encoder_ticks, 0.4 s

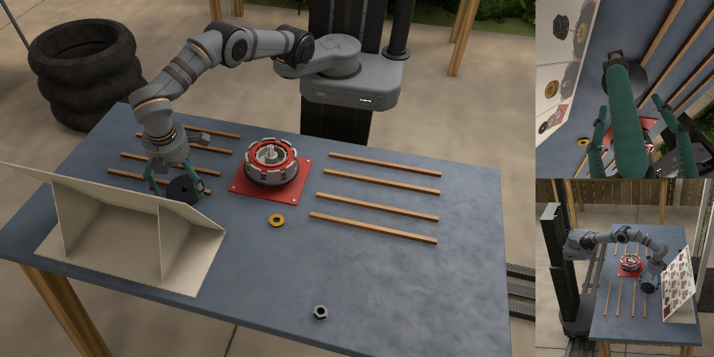R joints 48 -25 58 50 -35 100 -31, 564 -310 41, -19 0 -98, -37 -93 7, 116. Torso joints 725. Base. Camera 1309 148 893, -68 -21 -70, -27 96 -2
2597,1760,2704,2611,1650,3181,1700,116,725,0,0,2048

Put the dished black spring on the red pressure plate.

2594,1765,2716,2608,1651,3179,1697,116,725,0,0,2048
